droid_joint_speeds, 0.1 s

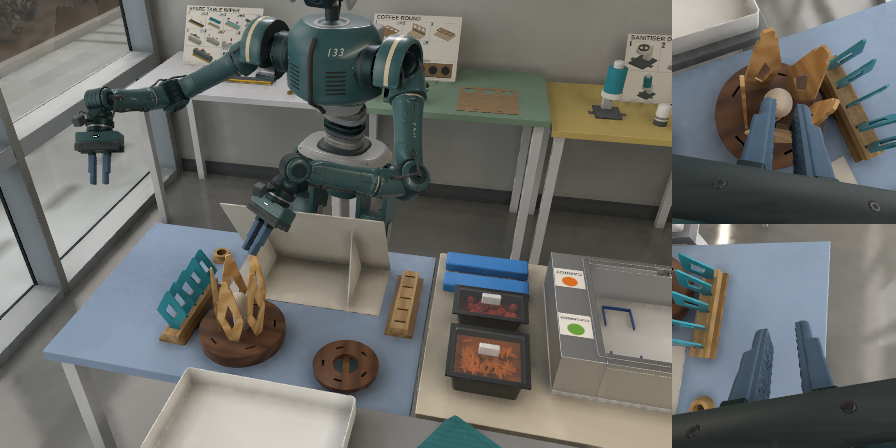R joints 46 50 -26 81 -109 73 -20, 611 -363 314, 55 32 -77, 50 -87 -1, 21. L joints 46 24 -45 93 -148 72 25, 607 100 252, 61 -24 -75, -35 -94 1, 15. Torso joints 494. Base. Camera 1473 817 1055, -72 -41 -56, -48 88 -2

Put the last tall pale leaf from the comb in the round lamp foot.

[0.00, 0.00, 0.00, 0.00, 0.00, 0.00, 0.00, 0.81, 0.00, 0.00, 0.00, 0.00, 0.00, 0.00, 0.00, 1.00, 0.000, 0.000, 0.000, 0.00]
